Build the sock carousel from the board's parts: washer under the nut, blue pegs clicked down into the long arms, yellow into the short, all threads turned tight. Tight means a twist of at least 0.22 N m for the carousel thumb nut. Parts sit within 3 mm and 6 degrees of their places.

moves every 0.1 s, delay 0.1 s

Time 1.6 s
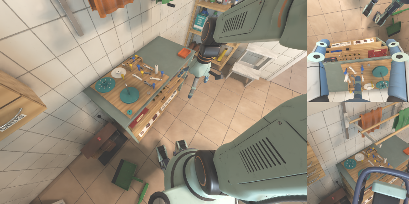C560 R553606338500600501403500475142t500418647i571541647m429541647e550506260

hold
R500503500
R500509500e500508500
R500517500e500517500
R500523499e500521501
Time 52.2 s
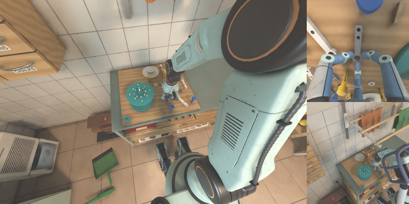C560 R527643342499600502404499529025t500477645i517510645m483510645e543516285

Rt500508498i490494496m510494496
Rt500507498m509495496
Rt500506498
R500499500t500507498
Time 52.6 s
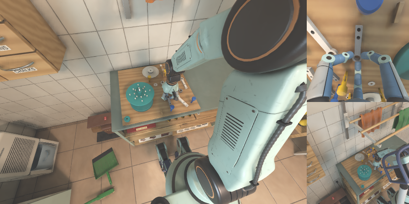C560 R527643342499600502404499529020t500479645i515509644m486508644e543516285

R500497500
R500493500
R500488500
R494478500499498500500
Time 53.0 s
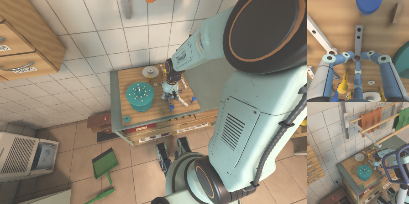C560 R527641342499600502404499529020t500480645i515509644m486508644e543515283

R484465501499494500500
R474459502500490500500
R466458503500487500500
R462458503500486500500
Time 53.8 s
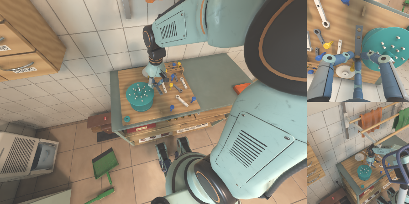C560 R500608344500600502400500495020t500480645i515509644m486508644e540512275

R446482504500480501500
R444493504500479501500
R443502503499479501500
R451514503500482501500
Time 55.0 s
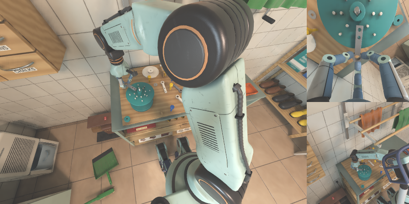C560 R462614346499600501414500448020t500480645i514509645m486508644e521524288

R499501501500497500500
R498502502500494500500
R498503501500495499500
R499503500
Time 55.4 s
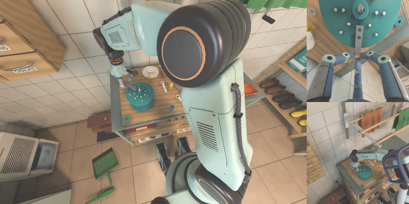C560 R462614346500600501418500443020t500480645i514509645m486508644e520525288

R500503500
R501504500
R500505500
R500505500
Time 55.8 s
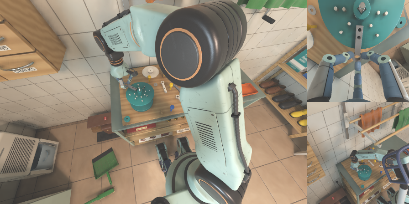C560 R462616346500600501418500443020t500480645i514509645m486508644e519526289

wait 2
R500500500
hold
Rt500506497i496496497m505497498
R500501500t500502499i498498499m502499499
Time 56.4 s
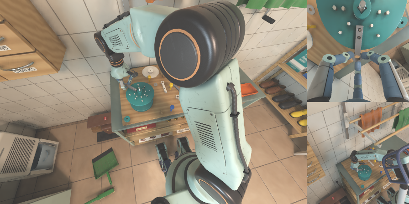C560 R462617346500600501418500443020t500480645i514509645m486508644e519526289

R500502500t500499500i501501500m499500500
Rt500497500i503502500m497501500
Rt500496500i503502500m497502500
R500499500
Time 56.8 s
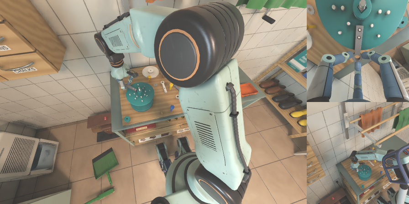C560 R462618346500600501418500443024t500477645i516510645m484509645e519526289

R500497500i504502501m496502501
R500492500t500499501i504502501m496502501
R500487500500501500500t500499501i504502501m496502501
R503484500500504500500t500499501i503501501m497502501
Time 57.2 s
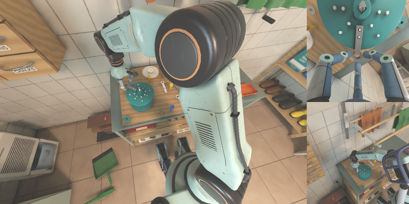C560 R462615346500600501418500443032t500475646i520512646m480511645e520525288

R509484501500510500500t500499500
R521482502500522500500m498501501
R531481503500534500500
R537481504500540500500
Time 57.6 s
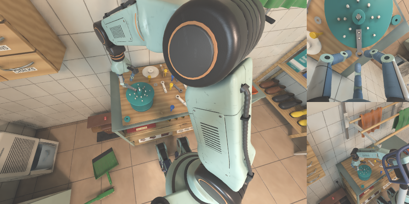C560 R468607347500600501406500465036t500474646i522513646m478513646e526521285

R540482505500544500500
R539483504500544500500
R539483504500544499500
R540483504500544499500
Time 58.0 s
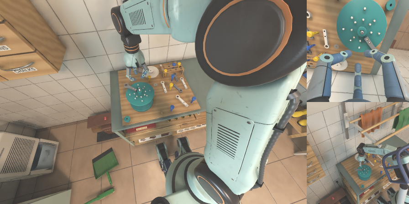C560 R485600349499600501405499531037t500473646i522513646m477513647e535515280

R540485504500544500500
R539490504500544500500
R539498504500544499500
R540510505500544499500
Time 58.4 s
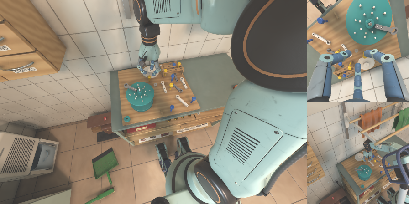C560 R503594351499600501445499584037t500473646i522513646m477513647e542512275

R539521505500543500500
R539529504500544500500
R540535504500545499500
R540537504500544499500
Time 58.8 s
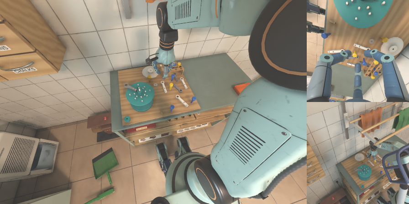C560 R520605353500600501510499600037t500473646i522513646m477513647e545512276

R539536504501543500500
R541537503501545500500
R540537503500544500500
R537539503500541500500
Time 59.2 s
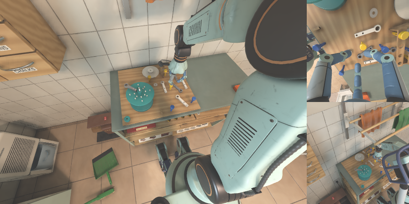C560 R538621354499600501570500572037t500473646i522513646m477513647e548514282

R532539503500536499500
R520531502501523499500
R508523501501510499500
R502512500
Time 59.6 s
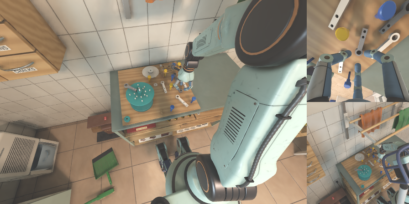C560 R549636355500600501594500534037t500473646i522513646m477513647e549518290

R500504500
hold
hold
R500505499500499500500
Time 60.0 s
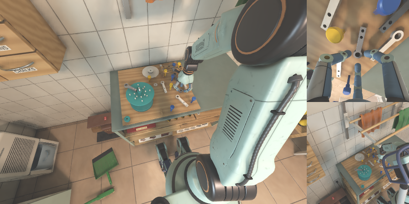C560 R550638356500600501594499534037t500473646i522513646m477513647e549518290

R500510499
R500512499
R500510499
R500506500
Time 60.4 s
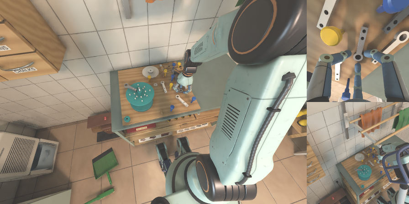C560 R550643355500600501594499535037t500473646i522513646m477513647e549520293

hold
hold
Rt500504500i496498500m504498500
hold
R500501500t500504500
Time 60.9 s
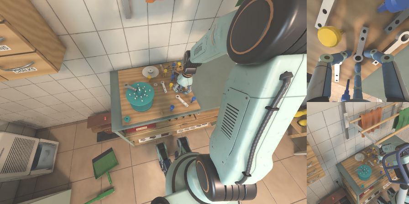C560 R550643355500600501594499535034t500475646i521512647m477513647e549520293

Rt500504500i496498500m505498500
Rt500504500i496498500m505497500
Rt500504500i496498500
Rt500504500i496497500m506497499
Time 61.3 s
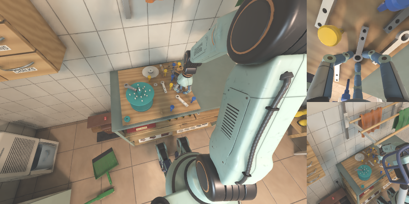C560 R550643355501600501594499535027t500480646i517510647m478512647e549520293

Rt500504500i496497500
Rt500499500i501500500m506497499
Rm506497500
Rt500504499i495496498m505497498
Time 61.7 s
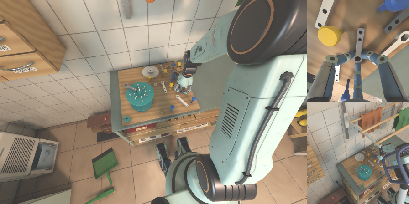C560 R550643355501600501594499535023t500481647i515510647m481511647e549520293

Rt500509497i489493495m510495495
Rt500512495i485491492m513492492
Ri487492493
R500500501m512493494
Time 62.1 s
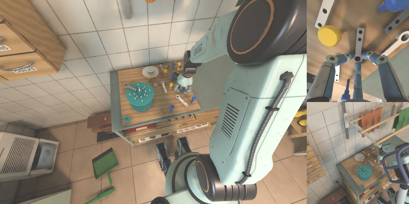C560 R550643355500600501594499535020t500483646i514509646m483510646e549520293

R500498501
R500493500
R500486500
R498474499500499500500
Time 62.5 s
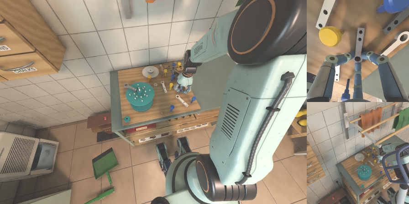C560 R550641355500600501594499535020t500483646i514509646m483510646e549519291

R495458496500498500500
R484451489500496500500
R470457478499493500500
R458469470499491500500
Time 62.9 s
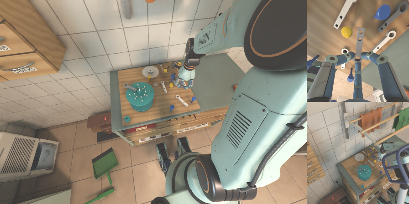C560 R545623352500600502592499539020t500483646i514509646m483510646e548512277

R453479466499489500500
R451484464499488500500
R449485463499488501500
R450487464499489501500
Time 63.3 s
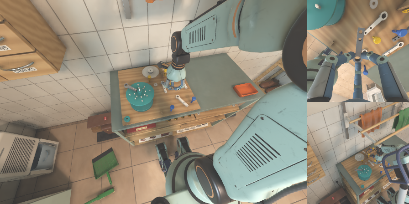C560 R524614336501600501584499554020t500483646i514509646m483510646e548507264

R453490465498489500500
R462497472498491500500i488491493m511493495
R477507484499495501500
R490511493
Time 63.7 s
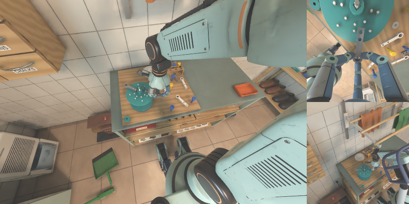C560 R506611323501600501576499565020t500483646i514509646m483510646e549507261

R497506498
R499501499
hold
hold
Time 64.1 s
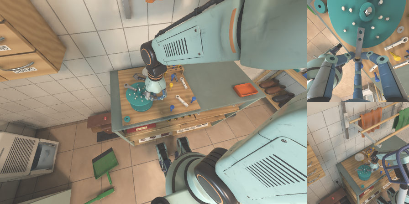C560 R505613322500600500576500566020t500483646i514509646m483510646e548507262

R499503500500504501500
R498505500501508501500
R499505500501506501500
R499503500
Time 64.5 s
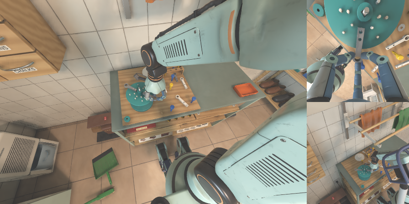C560 R504615322499600501580500560020t500483646i514509646m483510646e548507262

R500503500500501500500
R500504500
R500505500
R500505500
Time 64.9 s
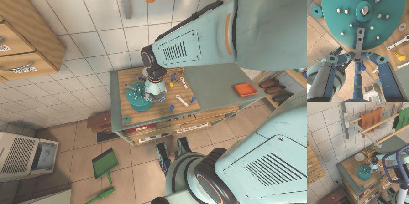C560 R504616322499600501581500559020t500483646i514509646m483510646e548507263

R500504500
hold
hold
Rm510492495
Rt500508496i491493495m508494496
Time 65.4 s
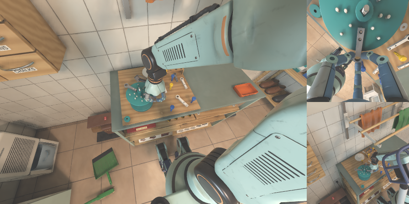C560 R504617322499600501581500559020t500483646i514509646m483510646e547507263

R500501500t500503499i497497499m503498499
R500502500t500499500i501501500m499501500
Rt500497500i503502500m497502500
Rt500495500i504502500m496503500
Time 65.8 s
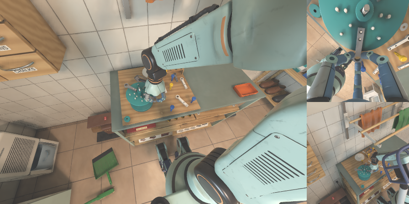C560 R504618322499600501581500559023t500481647i515510647m481511647e547507264

R500499500t500494500i507503500m495503500
R500497500i505502500m498501500
R500492500
R500487501500499500500m501499500
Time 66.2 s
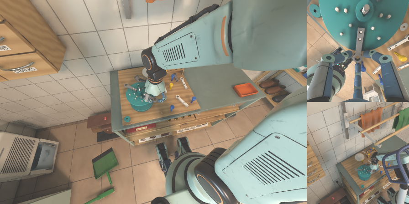C560 R504617322499600501581500559034t500475647i521512647m477513647e548507263

R501486504500495500500
R503488509500489500500
R506495519500477500500
R508502529500465499500
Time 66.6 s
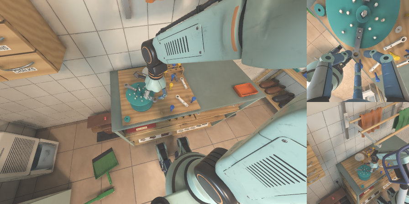C560 R505611325499600501572500569034t500475647i521513647m478512647e548507263

R509506535500458499500
R510508537500455500500
R511510537501454500500
R511513537501454500500
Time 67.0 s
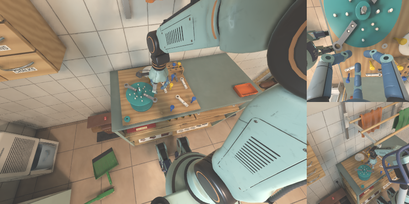C560 R509614340499600500517500599034t500475647i521513647m478512647e543511274

R511518538501454500500
R511523538501454499500
R511526537501453499500
R510528537501453500500
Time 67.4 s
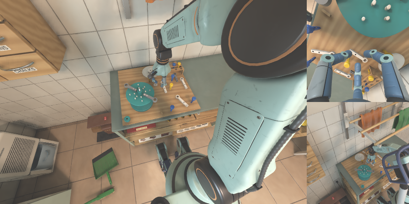C560 R514622357500600500449500586034t500475647i521513647m478512647e540519288

R510529535501456500500
R510528532501460500500
R507523523501471500500
R503518513502483500500
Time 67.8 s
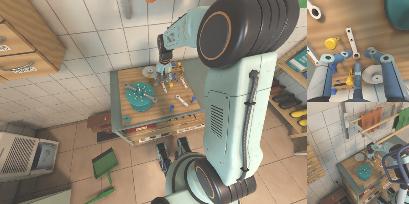C560 R519635372500600500408500540034t500475647i521513647m478512647e539528301

R501510505502492500500
hold
R500500500
hold
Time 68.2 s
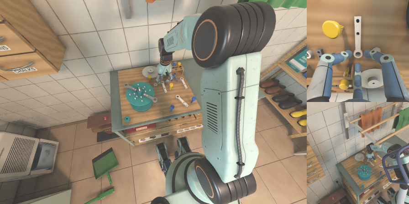C560 R519638374500600502404499530034t500475647i521513647m478512647e538530303

R500501500
R500505500
R500510499499499500500
R500511499
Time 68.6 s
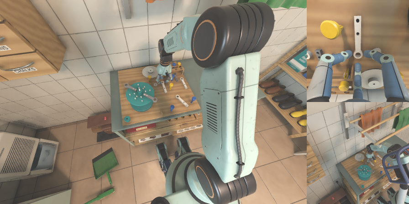C560 R519640374500600501404499529034t500475647i521513647m478512647e538530304

R500510500
hold
R500502500
hold
Ri501500500
Rt500505500i496497500m504498500
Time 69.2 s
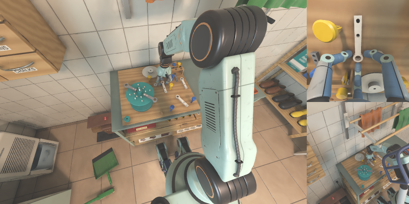C560 R519643374500600501404499529034t500475647i521513646m478512647e538532305

hold
Rt500505500
Rt500506500i496497500m504497500
Rt500506499i496498500m504498500
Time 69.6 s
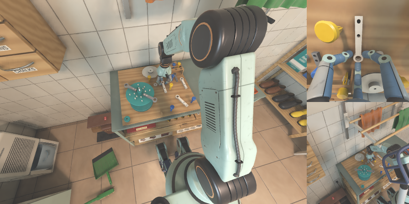C560 R519642374500600501404500529027t500477648i518510647m482510647e538532305

Rt500507499i495498500m505498500
Rt500508499i495498500m505498500
Rt500505498i497499499m503498499
Rt500508496i493496496m507496496
Rt500512494i489493493m511493493
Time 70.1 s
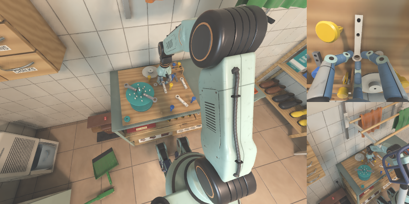C560 R519642374500600501404500529021t500479648i515508647m485509647e538532305

Rt500513495i488493493m512493493
R499500500t500512495
R499497500i489493494
R499490501
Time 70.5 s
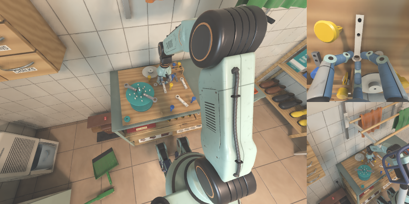C560 R519642374500600501404500529019t500480647i513508646m486508646e538531304

R498481500
R489467497
R478455494500499500500
R465452491
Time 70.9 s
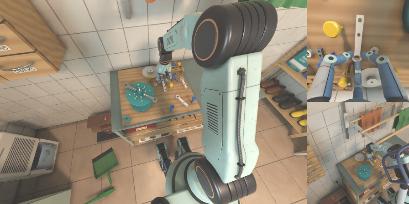C560 R516631373499600501404499529019t500480647i513508646m486508646e537526298

R456458488
R449465486500499500500
R445474485
R444484485499499500500
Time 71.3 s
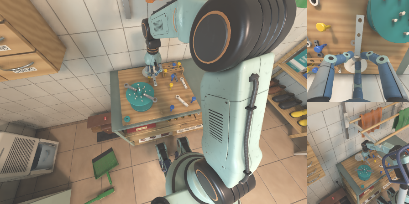C560 R496614367500600502404499527019t500480647i513508646m486508646e532524293

R447493485i490492494m511493494
R463505490500499501500
R482512495
R495510498
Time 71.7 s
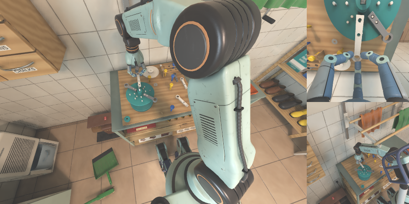C560 R477612362500600502403499526019t500480647i514508646m486508646e525527294

hold
hold
hold
R499500501499496500500
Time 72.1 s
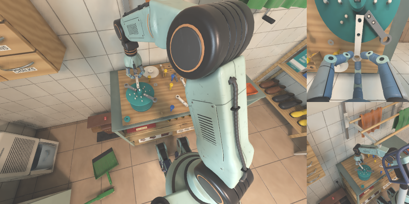C560 R476614362499600502403499526019t500480647i514508646m486508646e525527294

R498499501499493499500
R498501501500495499500
R499503500
R500504500
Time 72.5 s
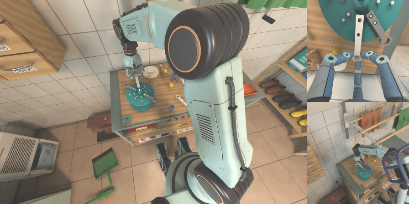C560 R475614362500600501402500519019t500480647i514508646m486508646e524528294

R500504500
R500505500
R500505500i490491494
R501503500
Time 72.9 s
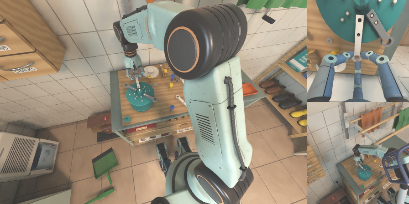C560 R475617362500600501402500519019t500480647i514508646m486508646e523528295

hold
hold
hold
R500501500t500506498i495495497m505496497
R500502500t500501500i499500500m501500500
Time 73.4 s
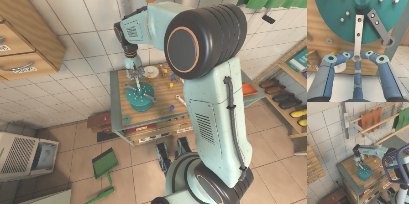C560 R476617362500600501402500520019t500480647i514508646m486508646e524528295

Rt500498500i502501500m498501500
Rt500496500i503502500m497502500
R500499500t500494499i507504499m494504499
R500497500i507504500m494503500
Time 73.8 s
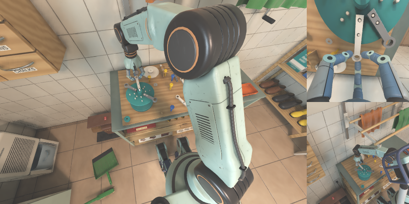C560 R476617362500600501402500520027t500475647i517510646m483510646e524528295

R500492500t500500499i505502500
R500488501
R504486504t500502500
R511487510
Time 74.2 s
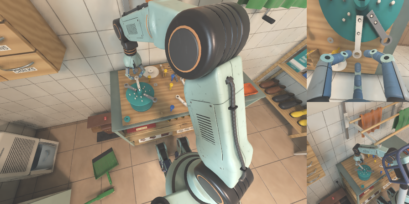C560 R476613363500600501402500520034t500475646i522512646m478512646e524527294

R525492522501500500500
R537498534502500500500
R545501542503500500500
R547504543503500500500
